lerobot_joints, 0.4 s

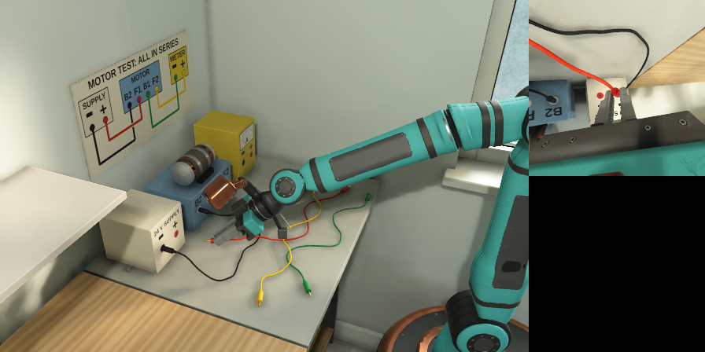R joints -13 -6 122 33 15 -39, 705 182 89, 71 31 -63, -40 92 0, 12. Camera 270 1042 854, 29 -80 -52, -94 -34 0
{"j1.pos": -13.0, "j2.pos": -5.8, "j3.pos": 122.3, "j4.pos": 32.9, "j5.pos": 15.3, "j6.pos": -38.7, "grip.pos": 11}

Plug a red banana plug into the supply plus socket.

{"j1.pos": -15.9, "j2.pos": -3.9, "j3.pos": 120.4, "j4.pos": -12.6, "j5.pos": 12.8, "j6.pos": 14.5, "grip.pos": 0}
